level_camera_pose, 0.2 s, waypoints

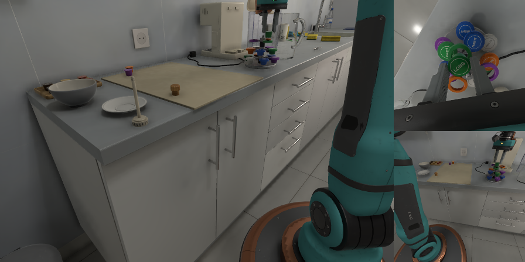R 302 78 1031, 0 100 0, -99 0 -13, 33. Camera 1085, -1 47 88, 100 3 0
R575519508500600500401500487033

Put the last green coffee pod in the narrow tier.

R575525507500600500401500488031
